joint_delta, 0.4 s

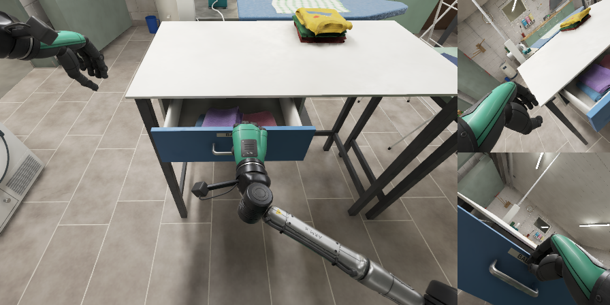R joints 25 25 -56 111 -52 -60 78, 540 -29 876, 77 1 -64, 64 1 77, 0, tips 14 40 124, 21 49 125, 4 48 123, -13 51 122, -28 53 109. L joints 85 74 -71 104 74 -50 24, 587 299 1015, 20 -11 -97, -96 20 -22, 22, tips 15 -28 125, 21 -65 125, 4 -66 125, -13 -66 122, -27 -69 109. Torso joints 237. Base. Head 0 42. Camera 138 0 1284, 65 0 -76, 0 -100 0

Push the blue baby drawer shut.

R552469517411528546509500t501504498i501503501m500503501r500500500 L499496499495501501498501t500500500i500500500m500500500r500500500l500500500 B500500500
